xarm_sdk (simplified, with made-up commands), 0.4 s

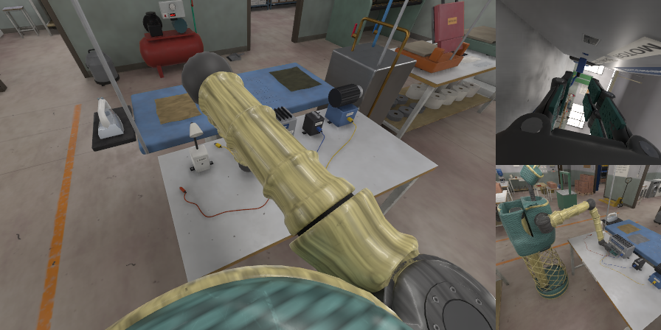R 730 -539 58, 16 -98 -7, 1 -7 100, 30. Base. Head -26 47. Camera 123 -35 738, 61 -30 -73, -44 -90 0
arm.set_servo_cartesian([729.7, -539.4, 57.9, 94.3, -0.3, 9.2])
arm.set_gripper_position(226)
base.move(0.0, 0.0, 0.0)
head.move(-25.8, 47.0)

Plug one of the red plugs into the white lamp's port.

arm.set_servo_cartesian([695.3, -529.2, 88.4, 107.7, -3.0, 8.6])
base.move(0.1, 0.0, 0.0)
